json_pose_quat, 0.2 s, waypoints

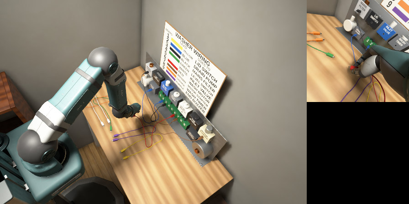R 532 104 91, 2 12 -99, 100 3 3, 0, tips 15 35 124, 17 56 126, 7 44 63. Base. Camera 110 -425 1134, 44 40 -80, 73 -68 7
{"arm": {"position": [0.532, 0.104, 0.091], "rotation": [0.032, -0.696, -0.716, -0.050], "gripper": 0.000, "thumb": [0.015, 0.035, 0.124], "index": [0.017, 0.056, 0.126], "middle": [0.007, 0.044, 0.063]}, "base": [0.000, 0.000, 0.000]}

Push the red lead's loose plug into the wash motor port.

{"arm": {"position": [0.510, 0.077, 0.104], "rotation": [-0.003, -0.615, -0.787, 0.050], "gripper": 0.001, "thumb": [0.017, 0.052, 0.119], "index": [0.019, 0.040, 0.119]}}
